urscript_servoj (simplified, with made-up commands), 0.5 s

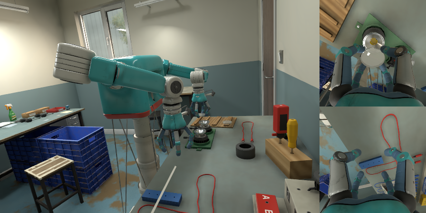R joints 53 98 -69 132 -94 70 -62, 304 -405 152, -1 -2 -100, 35 -94 1, 71, tips 0 -42 123, 42 0 123, 0 42 123, -42 0 123. L joints 64 32 -68 116 -109 96 78, 338 78 125, 0 0 -100, 97 -25 0, 51, tips 0 32 123, 32 0 123, 0 -32 123, -32 0 123. Torso joints 514. Base. Camera 473 -1022 453, -31 92 -23, 95 29 -13
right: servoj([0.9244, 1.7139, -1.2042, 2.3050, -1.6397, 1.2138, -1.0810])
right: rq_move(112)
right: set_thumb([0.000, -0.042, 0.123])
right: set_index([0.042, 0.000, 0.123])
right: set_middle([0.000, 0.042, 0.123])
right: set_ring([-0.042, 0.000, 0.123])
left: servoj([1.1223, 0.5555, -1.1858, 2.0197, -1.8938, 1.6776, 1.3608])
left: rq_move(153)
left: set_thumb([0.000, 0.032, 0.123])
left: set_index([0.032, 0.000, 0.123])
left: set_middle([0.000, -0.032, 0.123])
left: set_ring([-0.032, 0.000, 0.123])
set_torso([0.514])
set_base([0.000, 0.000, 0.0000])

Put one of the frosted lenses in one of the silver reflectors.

left: servoj([1.1184, 0.5326, -1.2022, 2.0156, -1.9112, 1.6683, 1.3525])
left: rq_move(183)
left: set_thumb([0.000, 0.029, 0.122])
left: set_index([0.027, 0.000, 0.121])
left: set_middle([0.000, -0.025, 0.121])
left: set_ring([-0.026, 0.000, 0.121])
set_base([0.000, 0.000, 0.0001])
